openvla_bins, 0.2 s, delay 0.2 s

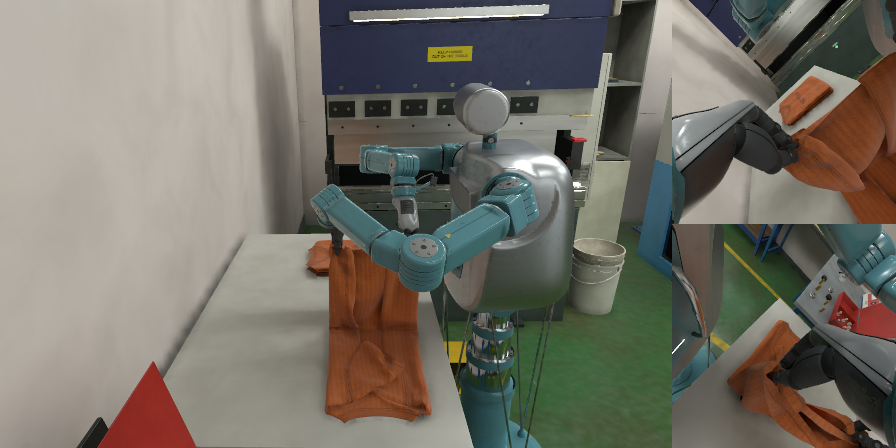R 200 62 1341, 4 83 55, -5 56 -83, 0, tips 14 42 125, 17 56 125, 4 54 125. L 3 65 1350, 3 87 50, 1 50 -87, 0, tips 16 -35 124, 22 -46 124, 7 -47 125. Base. Camera 811, -3 -94 -34

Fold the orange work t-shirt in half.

127 124 138 128 128 128 0 128 128 128 128 128 128 128 128 128 127 124 138 128 128 128 0 128 128 128 128 128 128 128 128 128 127 139 128
